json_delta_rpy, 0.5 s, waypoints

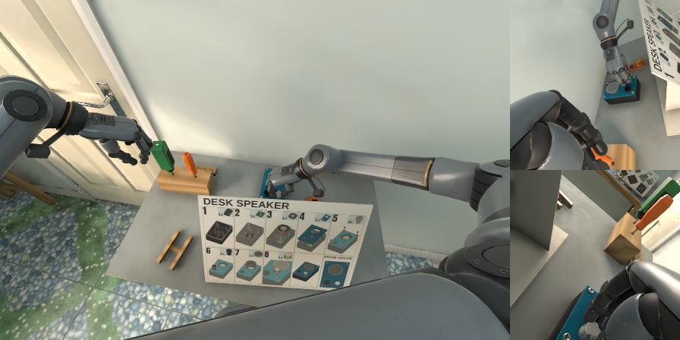R 475 -169 71, 1 0 -100, 35 94 0, 11, tips 16 31 123, 25 59 124, 6 59 124, -14 43 57. L 506 202 315, 0 0 -100, -25 97 0, 5, tips 17 -36 124, 24 -58 125, 6 -58 124, -13 -40 67. Base. Head -11 54. Camera 121 -14 733, 57 -12 -81, -20 -98 0

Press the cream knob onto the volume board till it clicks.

{"right": {"position": {"x": 0.1, "y": -0.1, "z": -0.1}, "grip": 0.00, "thumb": {"thumb_x": 2.0, "thumb_y": 15.2, "thumb_z": -4.6}, "index": {"index_x": -1.0, "index_y": -7.0, "index_z": -2.0}, "middle": {"middle_x": 0.0, "middle_y": -7.3, "middle_z": -2.8}, "ring": {"ring_x": 0.1, "ring_y": -0.4, "ring_z": 0.0}}, "left": {"position": {"x": 0.5, "y": -0.3, "z": -0.4}, "rotation": {"roll": 0.1, "pitch": 0.1, "yaw": 0.0}, "grip": 0.06, "thumb": {"thumb_x": 0.0, "thumb_y": 0.3, "thumb_z": 0.1}, "index": {"index_x": -0.2, "index_y": -0.2, "index_z": -0.1}, "middle": {"middle_x": 0.0, "middle_y": -0.1, "middle_z": 0.4}, "ring": {"ring_x": -0.4, "ring_y": 0.0, "ring_z": 0.1}}, "head": {"pan": 0.1, "tilt": -0.1}}
